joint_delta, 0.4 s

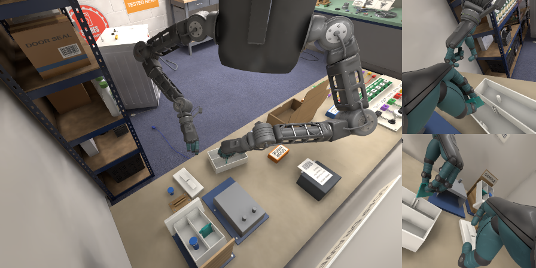R joints 6 70 -56 129 -10 -28 59, 369 -175 895, 26 14 -96, 77 57 29, 24, tips 16 20 106, 16 74 107, 6 44 74, -10 40 65. L joints 25 35 -62 114 55 -52 -13, 342 -26 900, -10 -15 -98, -29 95 -12, 5, tips 15 -36 124, 24 -56 126, 6 -56 126, -10 -42 56. Torso joints 455. Base. Camera 864 96 1602, -62 -29 -72, -37 93 -6

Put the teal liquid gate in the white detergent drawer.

R421499526501347495538501t500499500i500500501m500500501r500500501 L507484473512437434550495t502484494i498508496m499509496r500500500 B500500500
